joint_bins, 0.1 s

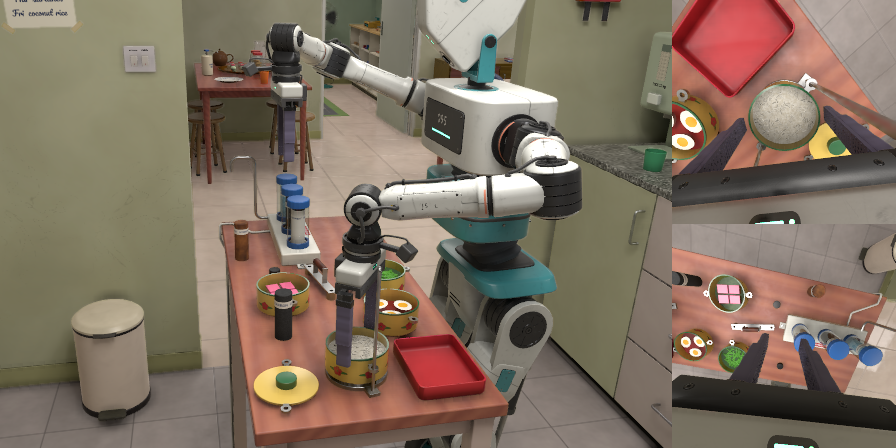R joints 112 17 -88 73 108 -104 58, 500 -78 296, 0 0 -100, 0 -100 0, 50. L joints 97 66 -106 94 93 -80 -10, 466 393 69, 0 -1 -100, 62 78 -1, 128. Torso joints 391. Base. Camera 800 1360 682, -27 -90 -36, -96 27 3

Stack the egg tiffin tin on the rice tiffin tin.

128 128 128 128 128 128 128 100 142 128 123 129 134 121 128 255 128 128 128 128
